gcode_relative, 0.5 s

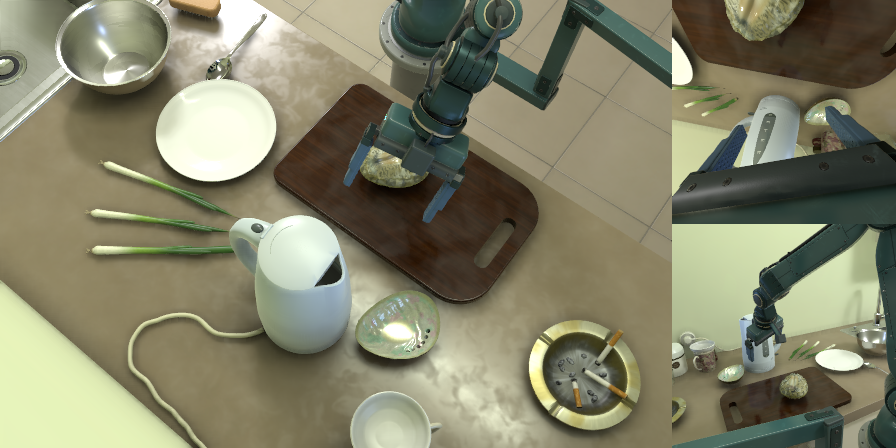R 384 184 156, 48 -9 -87, -30 92 -26, 110. Camera 793 410 1030, -34 -27 -90, -62 79 0

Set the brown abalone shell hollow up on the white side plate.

G91 G1 X17.9 Y52.4 Z-18.1 A-25.8 B16.3 C39.8 S110.0
